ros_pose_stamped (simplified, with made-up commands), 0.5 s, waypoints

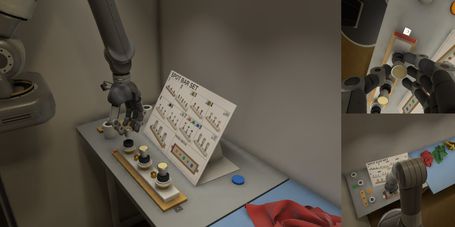R 393 -16 143, 0 0 -100, 92 40 0, 30, tips 0 -26 175, 30 20 177, 0 27 178, -30 21 177. Camera 76 -922 664, 43 78 -45, 87 -49 -2
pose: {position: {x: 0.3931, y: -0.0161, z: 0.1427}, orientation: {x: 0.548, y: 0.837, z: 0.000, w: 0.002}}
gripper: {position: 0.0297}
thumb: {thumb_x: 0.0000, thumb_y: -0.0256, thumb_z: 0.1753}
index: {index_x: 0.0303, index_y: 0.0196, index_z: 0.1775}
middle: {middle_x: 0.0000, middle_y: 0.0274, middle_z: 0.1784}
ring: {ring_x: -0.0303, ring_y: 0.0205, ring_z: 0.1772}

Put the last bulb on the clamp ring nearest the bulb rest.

pose: {position: {x: 0.3918, y: -0.0164, z: 0.1320}, orientation: {x: 0.547, y: 0.836, z: 0.017, w: 0.016}}
gripper: {position: 0.0150}
thumb: {thumb_x: 0.0000, thumb_y: -0.0215, thumb_z: 0.1742}
index: {index_x: 0.0303, index_y: 0.0199, index_z: 0.1775}
middle: {middle_x: 0.0000, middle_y: 0.0195, middle_z: 0.1764}
ring: {ring_x: -0.0303, ring_y: 0.0204, ring_z: 0.1773}
